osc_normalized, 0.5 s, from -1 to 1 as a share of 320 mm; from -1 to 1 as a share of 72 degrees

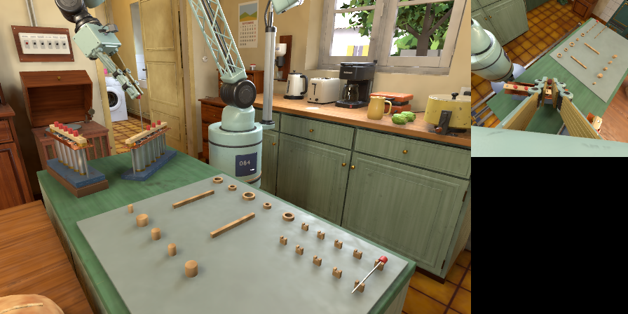R 242 -518 304, 35 45 -82, 79 -61 0, 12. Base. Camera 1318 -637 426, -85 41 -34, 44 90 0

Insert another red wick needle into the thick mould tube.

[0.000, -0.003, -0.051, 0.000, 0.000, 0.000, 0.92, 0.000, 0.000, 0.000]
